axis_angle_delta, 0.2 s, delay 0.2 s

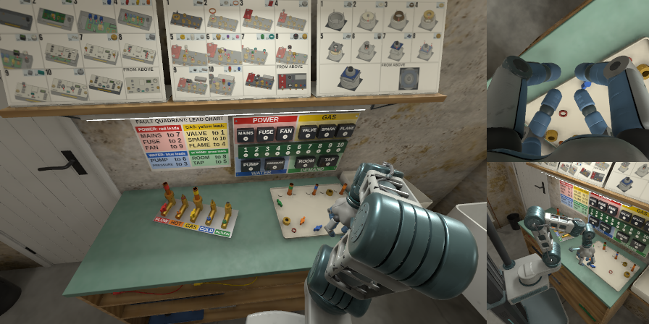R 427 -94 154, 0 0 -100, 89 46 0, 32, tips 0 -25 158, 25 0 158, 0 26 157, -25 0 158. Base. Camera 26 180 735, 78 15 -61, 19 -98 0

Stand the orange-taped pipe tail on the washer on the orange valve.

position: -0.1 -0.1 0.0; rotation: 0.54 -0.82 -0.19 0.1; gripper: 3.2; thumb: 0.0 0.0 0.0; index: 0.0 0.0 0.0; middle: 0.0 0.0 0.0; ring: 0.0 0.0 0.0
base: 0.4 0.0 1.0
